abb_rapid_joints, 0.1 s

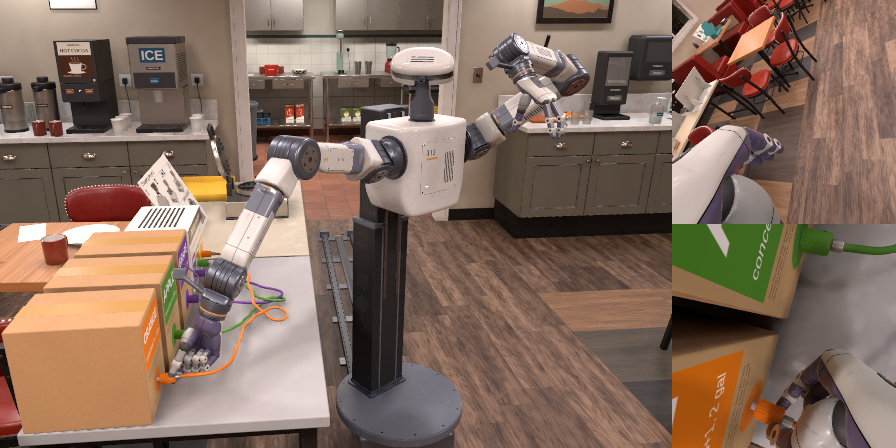R joints -44 112 -43 61 -28 22 4, 230 -906 58, 32 -80 -50, -49 31 -82, 5, tips 15 34 123, 15 62 126, 7 45 62, -10 43 56, -22 42 51. L joints 134 30 -80 112 -79 100 -96, 397 52 473, 0 0 -100, -100 0 0, 96, tips 15 12 123, 21 -106 124, 4 -106 125, -13 -107 122, -28 -104 102. Torso joints 674. Base. Camera 1226 -1286 739, -73 60 -33, 63 78 0
T_ROB_R: MoveAbsJ [-43.8,112.3,-43.3,61.0,-27.6,21.6,4.3], vmax, fine, tool0;
T_ROB_R: g_MoveTo 4.9;
T_ROB_R: Set_thumb [15.3,33.8,123.4];
T_ROB_R: Set_index [15.2,62.5,125.8];
T_ROB_R: Set_middle [6.8,45.0,62.5];
T_ROB_R: Set_ring [-10.0,43.1,56.0];
T_ROB_R: Set_little [-21.9,42.0,51.0];
T_ROB_L: MoveAbsJ [134.0,29.8,-79.8,112.3,-79.0,100.2,-96.0], vmax, fine, tool0;
T_ROB_L: g_MoveTo 96.0;
T_ROB_L: Set_thumb [15.0,12.0,123.1];
T_ROB_L: Set_index [21.1,-105.7,124.2];
T_ROB_L: Set_middle [4.0,-106.2,125.3];
T_ROB_L: Set_ring [-12.6,-106.9,121.5];
T_ROB_L: Set_little [-28.2,-104.4,102.2];
Set_torso [673.8];
Set_base [0.0,0.0,0.0];

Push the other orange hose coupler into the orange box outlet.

T_ROB_R: MoveAbsJ [-42.0,110.2,-42.9,57.6,-27.5,24.3,2.2], vmax, fine, tool0;
T_ROB_R: g_MoveTo 0.0;
T_ROB_R: Set_thumb [23.5,70.8,104.2];
T_ROB_R: Set_index [24.4,22.0,103.5];
T_ROB_R: Set_middle [6.8,44.5,63.2];
T_ROB_R: Set_ring [-10.4,42.7,56.0];
T_ROB_R: Set_little [-21.4,41.6,50.9];
T_ROB_L: MoveAbsJ [134.1,29.5,-79.8,112.2,-79.0,100.3,-95.8], vmax, fine, tool0;
